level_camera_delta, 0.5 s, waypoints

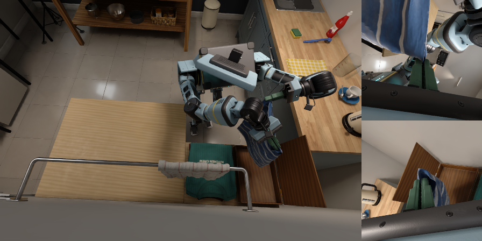R 424 666 194, 65 55 -53, -76 41 -51, 2. L 421 638 405, -86 49 -9, -49 -87 -4, 3. Base. Camera 1131, 3 91 42, 100 -4 0

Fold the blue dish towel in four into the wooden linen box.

R505505493501500501498 L505503493501500501497 B597553500
